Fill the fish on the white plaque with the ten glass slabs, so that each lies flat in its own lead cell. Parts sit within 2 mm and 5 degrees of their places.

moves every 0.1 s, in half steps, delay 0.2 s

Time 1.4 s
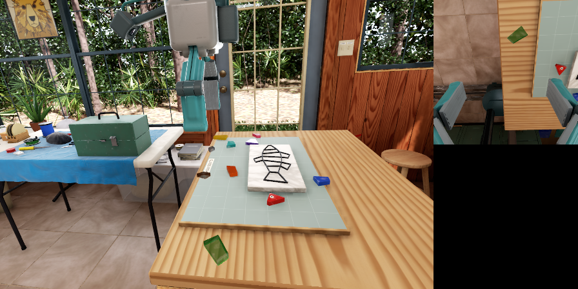C521 R495519326500600500515500599096e518470320

hold
B500497501
B500491502
B500482504
B500472507
B499463509
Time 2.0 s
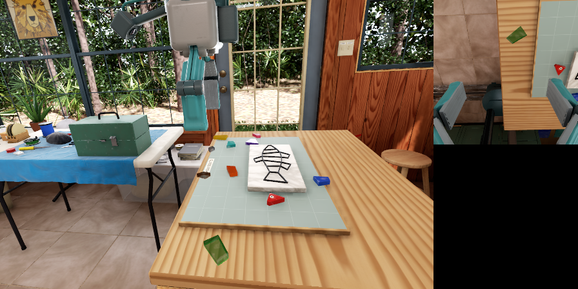C521 R495519328500600500514500599096e518470321

B499455510
B499449512
B498443514
B497439515
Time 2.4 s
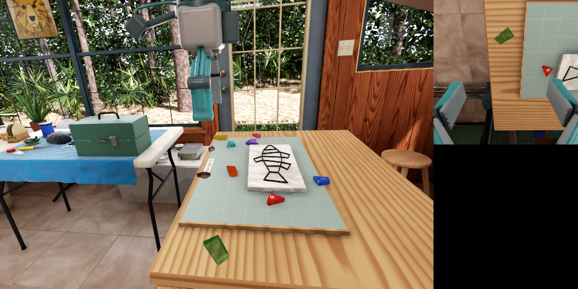C521 R496519339500600500512500599096e519470331

B496435515
B496433515
B495433516
B494433516
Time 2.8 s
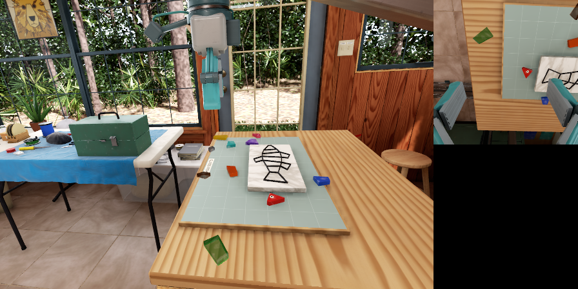C521 R498519356500600500507500600096e521470349

B493435516
B492438515
B493443514
B493448512
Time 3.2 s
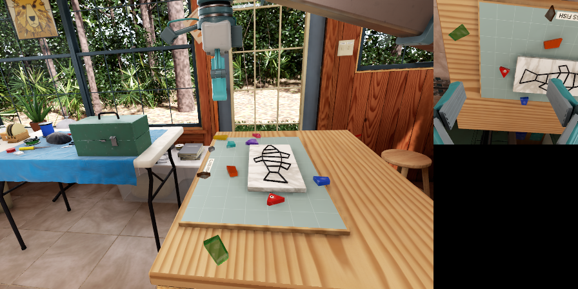C521 R501519374500600500502500600096e524470368

B493454511
B494461509
B495470507
B496479505
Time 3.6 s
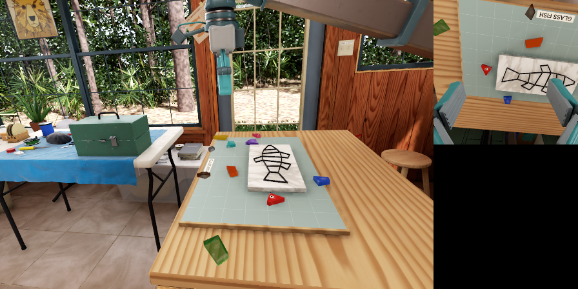C521 R504519388500600500498500600096e527470384

B498488503
hold
hold
hold
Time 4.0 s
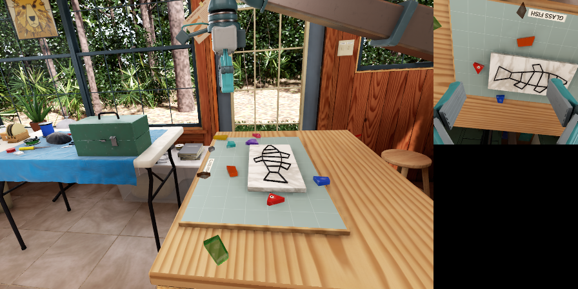C521 R504519393500600500497500600096e528470391

hold
hold
hold
R506506499500496500460
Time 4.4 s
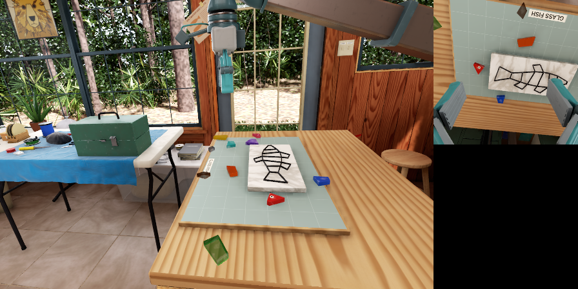C521 R504519393500600500497500600096e528470391

R516516499500488500460
R541538497500468500460
R568560495500450500500
R594582493500430500462
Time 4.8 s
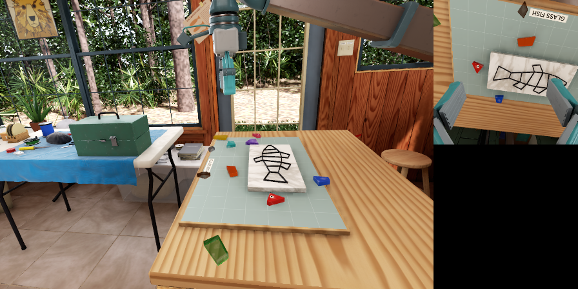C521 R506520393500600500493500600094e529471391

R611596492500418500500
R621606491500410500500
R623610490500408500500
R625610490500408500500
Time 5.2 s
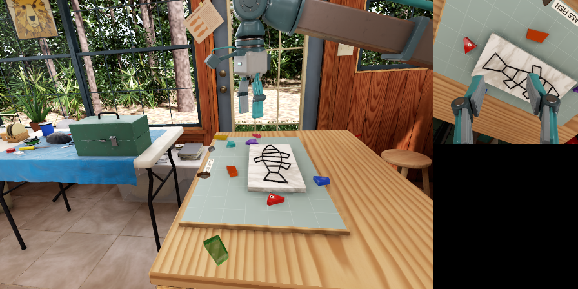C521 R521534392500600500454500589053e543482389

R623610490500408500500
R623608490500406500500
R621608491500408500500
R613598492500414500500
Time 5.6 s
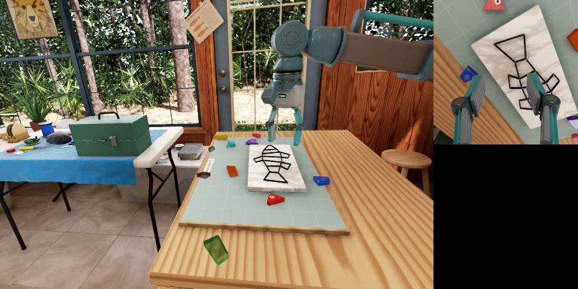C521 R542553390500600500415500553053e564499388

R599586492500426500500
R570560493500446500500
R543536497500468500500
R520518499500484498500
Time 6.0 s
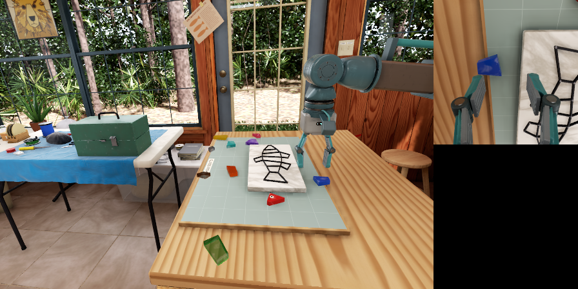C521 R561569388500600500400500508053e584514386

hold
hold
hold
R503504496
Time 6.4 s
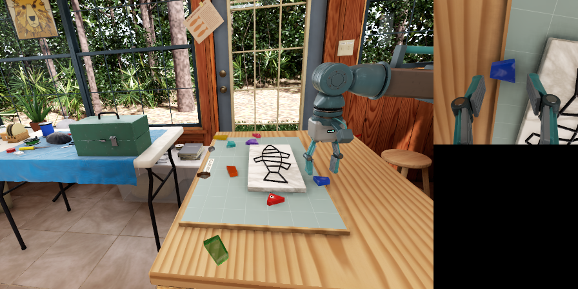C521 R564573388500600500400500497053e589518386

R505512495
R507520495
R507524495
R505524497
R502520498
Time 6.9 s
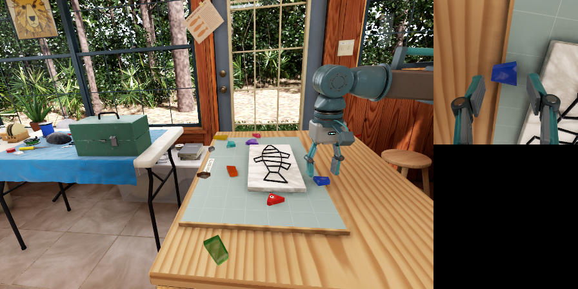C521 R565574387500600500400500497053e590520385

hold
R500506500500500500477
hold
hold
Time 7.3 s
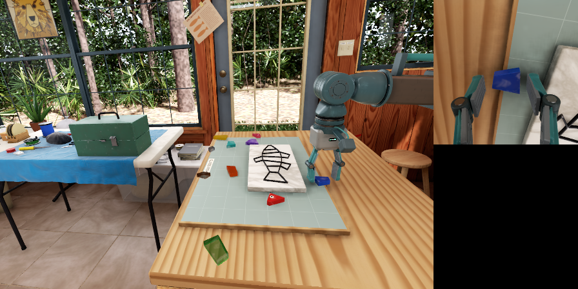C521 R566578387500600500400500497053e590523385

hold
hold
hold
hold
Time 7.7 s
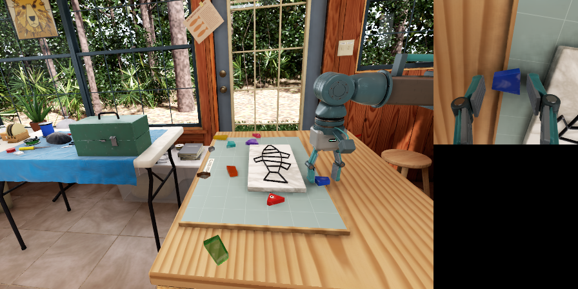C521 R566578387500600500400500497052e590523385

hold
hold
hold
R500498500500500500493
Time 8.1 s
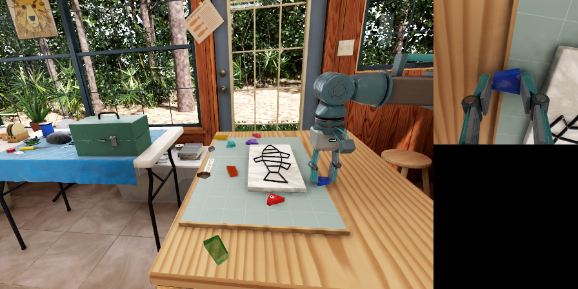C521 R566578387500600500400500497035e590523385

R500488500
R500474500
R498456502500504500500
R493446505500512500500
R478448511500536500500
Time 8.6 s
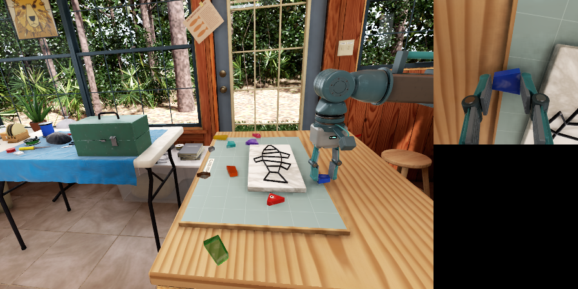C521 R566575387500600500400500497035e590522385

R465460519500562500500
R447476526500588500500
R436488532500608500500
R427496535500618500500
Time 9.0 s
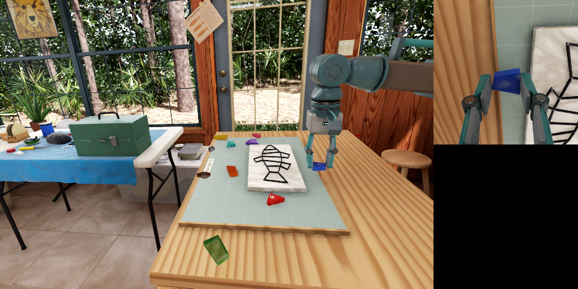C521 R562567389500600500402500521035e587514386

R425500536500624500500
R425500536502626500500
R427502537502624500500
R434508534502614500500
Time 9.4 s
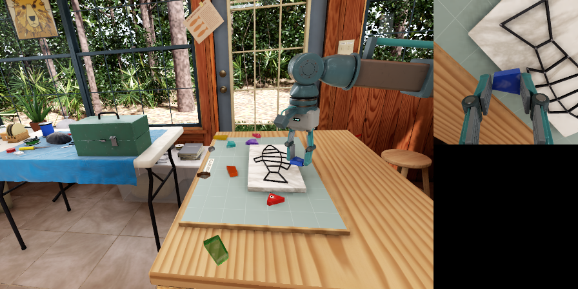C521 R550567395500600500437500578035e576513391

R443514529500600502500
R460516522500572502500
R475514514500546502500
R489510506
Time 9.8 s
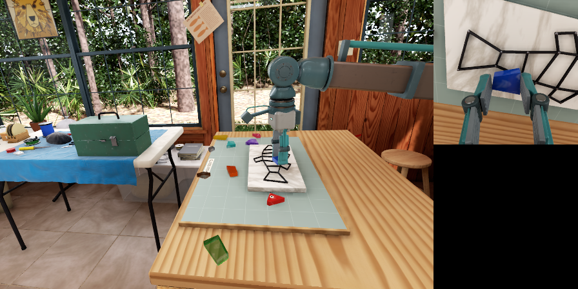C521 R539568400500600500496500600035e564514396

R496504501500510500500
hold
hold
hold
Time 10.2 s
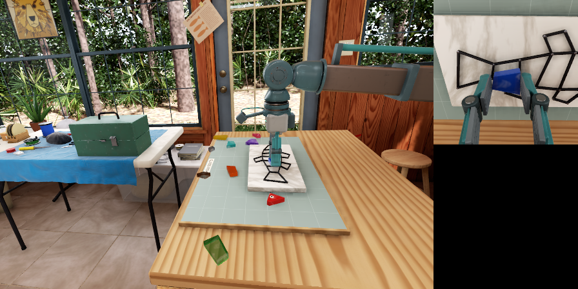C521 R537570402500600500511500599035e562515398

R498506500
R498512502
R498518502
R498520502
R500518500
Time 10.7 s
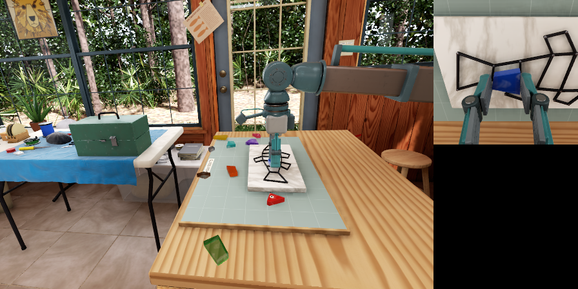C521 R537571402500600500511500599035e561516398

R500516500
hold
hold
R500502500
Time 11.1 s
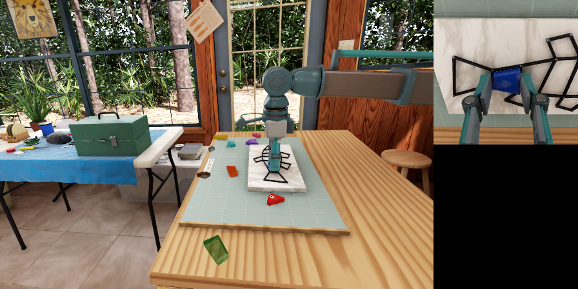C521 R536574402500600500511500599035e561519398

hold
hold
R500500500500500500510
R500500500500500500506
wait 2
R500496500
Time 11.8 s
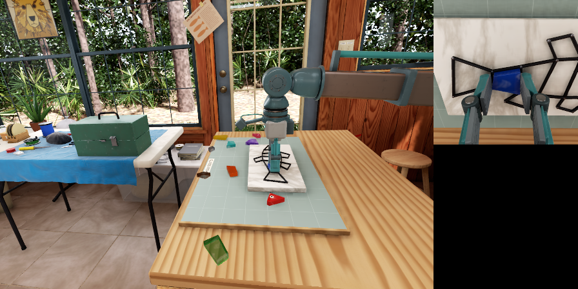C521 R536574402500600500511500599038e561519398

R500488500
R499476496500502500500
R498466489500504500500
R493468470500514500509
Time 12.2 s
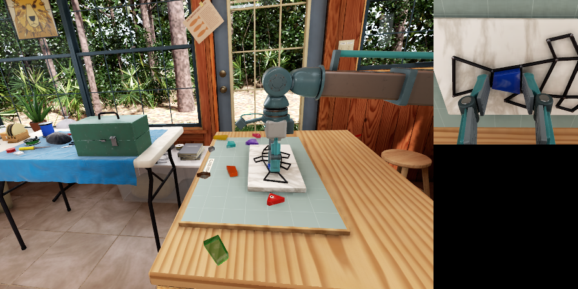C521 R536573402500600500511500599042e561519398

R487476443500528500500
R478486409500544500500
R471494380500558500500
R469502369500564500500
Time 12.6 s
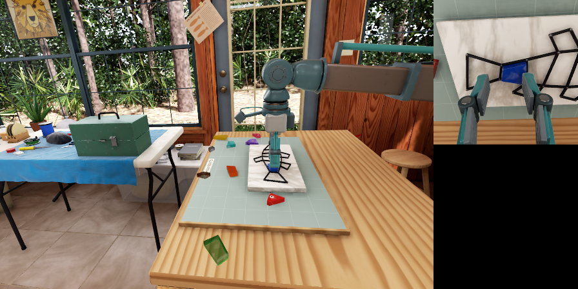C521 R535568398500600500518500598043e560514394

R470512373500562500500
R476518397498550500500
R483518430498534500500
R490514462498520500500
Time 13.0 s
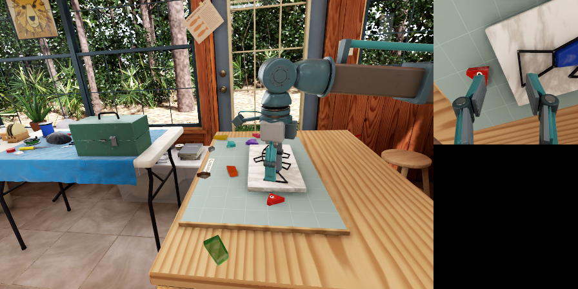C521 R530568377500600501550500587051e555514376

hold
R499504494
hold
hold
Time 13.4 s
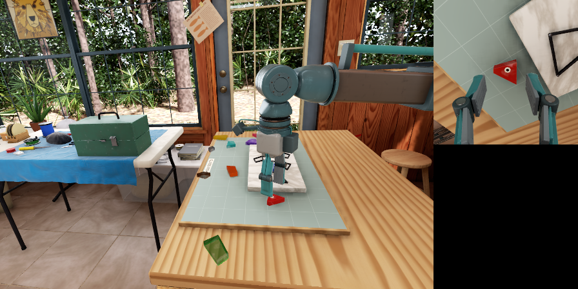C521 R528571368500600500563500578051e553516369

hold
R500506500
R500514500
R500526500
R500532500
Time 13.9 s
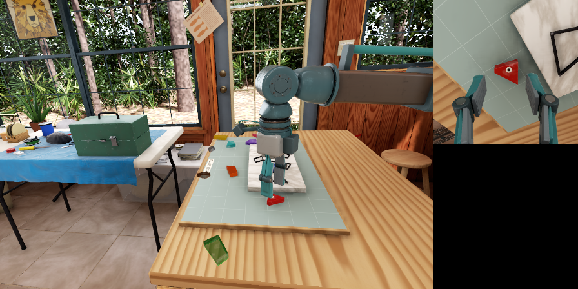C521 R528571368500600500563500577051e553517369

R500530500
R500524500
R500516500
R500510500500498500477
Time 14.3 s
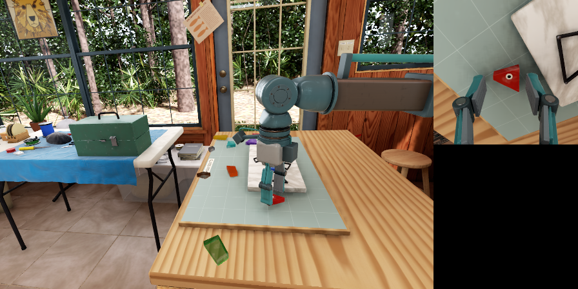C521 R528576368500600500563500577051e553521369

hold
hold
hold
hold
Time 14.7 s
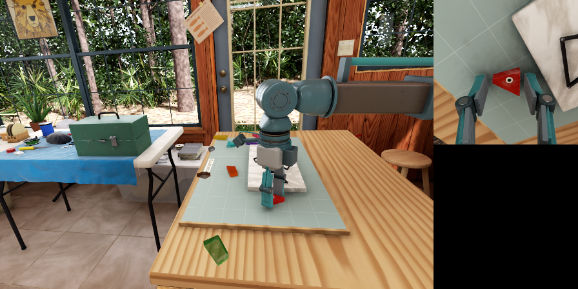C521 R528578368500600500563500578041e553522369

hold
R500498500
R500488500500500500492
R502474502500502500500
R501456506500506500500
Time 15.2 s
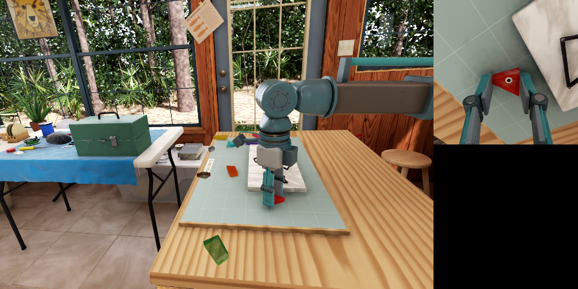C521 R528578368500600500563500578034e553522369

R502444512500512500500
R507446534500532500500
R511460558500554500500
R516476586500578500500
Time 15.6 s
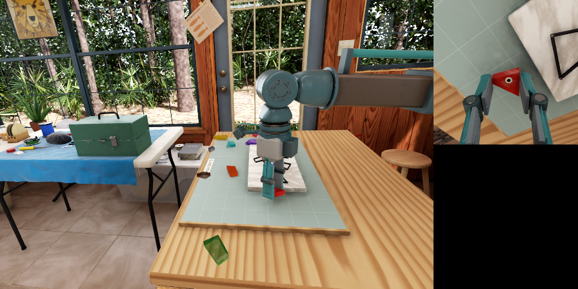C521 R528572369500600500565500576033e553517369

R520488603500594500500
R522496611500602500500
R522500615502606498500
R521500617502608498500
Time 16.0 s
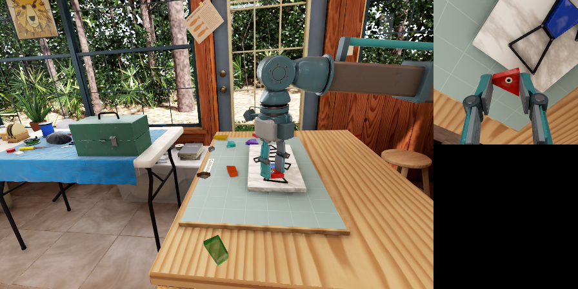C521 R531566381500600499589500546033e555513380

R521500617502610498500
R521500617500610500500
R521500617500610500500
R521500617500608500500
